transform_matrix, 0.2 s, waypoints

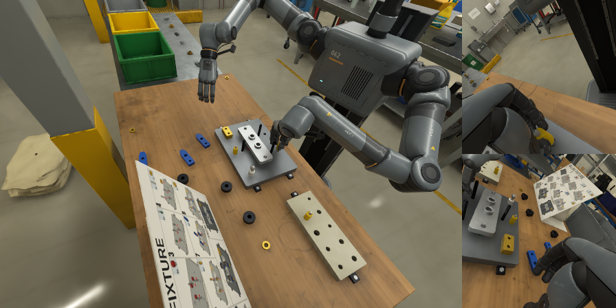R 502 -328 130, 0 0 -100, 71 71 0, 40, tips 17 19 124, 26 75 125, 6 75 124, -15 75 121. L 411 -7 63, 1 -1 -100, 68 73 0, 9, tips 16 -31 123, 25 -58 125, 6 -56 124, -13 -52 121. Base. Camera 928 263 626, -45 -46 -76, -77 63 7
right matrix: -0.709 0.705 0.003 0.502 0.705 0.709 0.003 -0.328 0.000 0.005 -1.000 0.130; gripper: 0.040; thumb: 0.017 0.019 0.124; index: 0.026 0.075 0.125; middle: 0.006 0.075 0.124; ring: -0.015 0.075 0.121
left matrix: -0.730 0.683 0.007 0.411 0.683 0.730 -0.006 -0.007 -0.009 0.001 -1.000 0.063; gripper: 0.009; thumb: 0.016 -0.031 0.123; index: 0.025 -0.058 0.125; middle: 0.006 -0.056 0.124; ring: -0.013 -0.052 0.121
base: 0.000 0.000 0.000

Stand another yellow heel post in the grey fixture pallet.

right matrix: -0.708 0.706 0.002 0.502 0.706 0.708 0.003 -0.328 0.001 0.003 -1.000 0.130; gripper: 0.039; thumb: 0.017 0.019 0.123; index: 0.026 0.074 0.124
left matrix: -0.730 0.683 0.007 0.411 0.683 0.730 -0.006 -0.006 -0.009 0.001 -1.000 0.058; gripper: 0.000; thumb: 0.018 -0.045 0.119; index: 0.024 -0.049 0.121; middle: 0.006 -0.051 0.122
base: 0.000 0.000 -0.001
